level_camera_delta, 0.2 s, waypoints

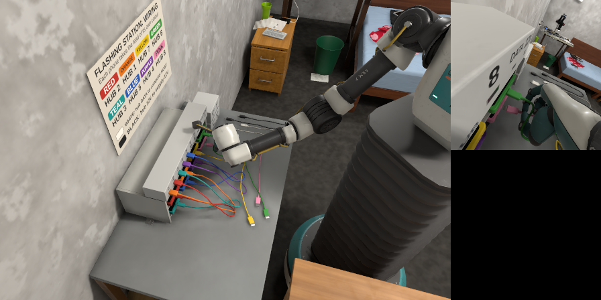R -30 937 816, -25 96 8, 31 1 95, 0, tips 19 38 107, 22 50 108, 7 44 65, -10 42 58, -22 41 53. Base. Camera 1768, 0 76 65, 100 0 0

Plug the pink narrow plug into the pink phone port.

R500500500498496502500t500510494i499490493m500501499r500501499l501500499 B500500500
